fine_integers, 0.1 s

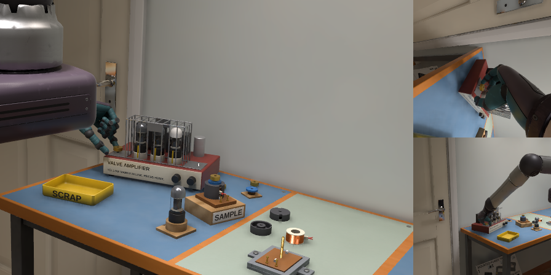R 513 309 69, 25 -59 -77, 92 39 0, 21, tips 15 23 124, 14 76 125, 7 43 74, -10 40 66, -21 39 60. Camera -397 -735 473, 75 61 -26, 64 -76 7
51274,30930,6939,13908,20996,-4962,2138,1479,2329,12401,1430,7612,12550,653,4321,7426,-1010,3982,6620,-2128,3922,5977

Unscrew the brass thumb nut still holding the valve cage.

50638,31498,6962,13910,20975,-5004,1810,1487,2338,12402,1530,6812,12449,648,4320,7433,-1021,3994,6629,-2088,3934,5979
